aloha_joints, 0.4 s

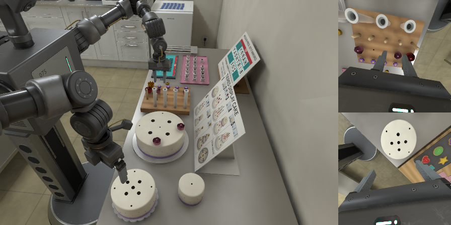R joints 131 40 -121 126 -70 23 -73, 432 -282 1044, 0 0 -100, 91 -42 0, 110. L joints 120 50 -125 120 -71 11 66, 450 358 959, 0 -1 -100, -100 0 0, 42. Torso joints 710. Base. Camera 670 -595 1579, -13 74 -66, 98 17 0
[2.098, 0.878, -2.183, 2.090, -1.236, 0.196, 1.144, 0.38, 2.289, 0.703, -2.109, 2.201, -1.223, 0.405, -1.281, 1.00, 0.710, 0.000, 0.000, 0.000]

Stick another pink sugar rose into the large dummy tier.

[1.977, 0.998, -2.249, 2.086, -1.177, 0.035, 1.022, 0.38, 2.289, 0.705, -2.110, 2.201, -1.223, 0.403, -1.283, 1.00, 0.710, 0.000, 0.000, 0.001]
